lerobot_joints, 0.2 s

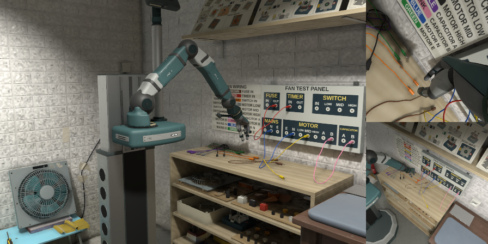R joints -80 38 104 -1 -19, 161 594 121, 20 2 -98, -9 100 0, 13, tips 15 27 125, 15 66 125, 7 43 74. Torso joints 660. Base. Camera 1320 -799 457, -77 63 -14, 64 77 -1
{"j1.pos": -80.0, "j2.pos": 38.2, "j3.pos": 104.4, "j4.pos": -1.5, "j5.pos": -19.1, "grip.pos": 13, "thumb_x.pos": 15.4, "thumb_y.pos": 27.0, "thumb_z.pos": 124.5, "index_x.pos": 15.2, "index_y.pos": 66.3, "index_z.pos": 125.4, "middle_x.pos": 6.5, "middle_y.pos": 43.4, "middle_z.pos": 74.1, "t1.pos": 660.2, "forward.pos": 0.0, "left.pos": 0.0, "turn_left.pos": 0.0}

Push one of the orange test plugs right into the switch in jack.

{"j1.pos": -80.1, "j2.pos": 38.2, "j3.pos": 104.3, "j4.pos": -1.3, "j5.pos": -19.1, "grip.pos": 14, "thumb_x.pos": 15.1, "thumb_y.pos": 26.9, "thumb_z.pos": 124.2, "index_x.pos": 15.3, "index_y.pos": 66.6, "index_z.pos": 125.4, "middle_x.pos": 6.5, "middle_y.pos": 43.5, "middle_z.pos": 73.6, "t1.pos": 660.2, "forward.pos": 0.0, "left.pos": 0.0, "turn_left.pos": 0.0}
